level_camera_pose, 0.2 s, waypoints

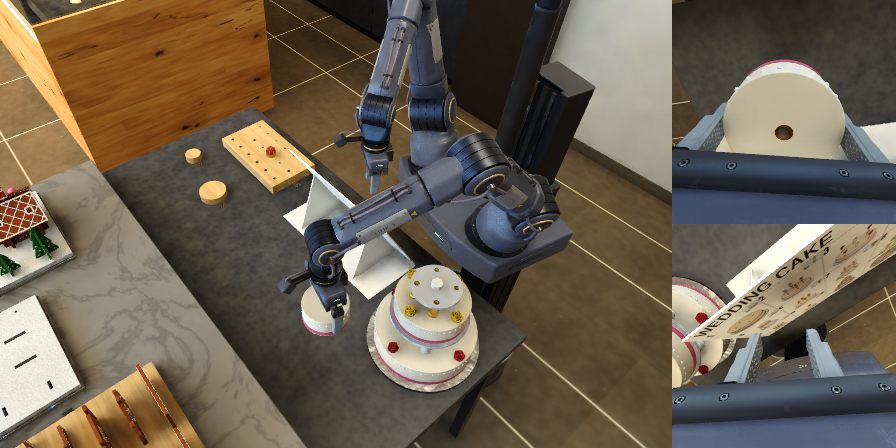R 99 921 965, 0 100 0, -16 0 99, 46. L -18 961 607, 0 100 0, -42 0 91, 105. Base. Camera 1235, 0 75 66, 100 0 0
R525730491500600500484500599046 L496740402500600500458500591105 B500500500

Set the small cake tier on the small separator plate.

L493731409500600500463500593100
